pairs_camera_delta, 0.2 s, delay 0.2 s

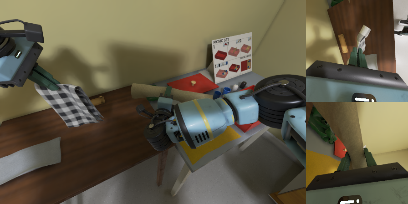R 65 -35 527, 24 -65 72, 1 -74 -68, 41. L -279 -48 347, 13 43 89, -1 90 -43, 4. Base. Head 0 45. Camera 1336, 0 -71 -70

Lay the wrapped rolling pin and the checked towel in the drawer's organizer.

R: position x=+1 y=+0 z=+0 rotation rx=+0.1 ry=+0.0 rz=+0.1 grip=-6 | L: position x=+1 y=+0 z=-1 rotation rx=+0.0 ry=+0.0 rz=+0.1 grip=-4 | base forward=+18 left=-40 turn_left=-12.7
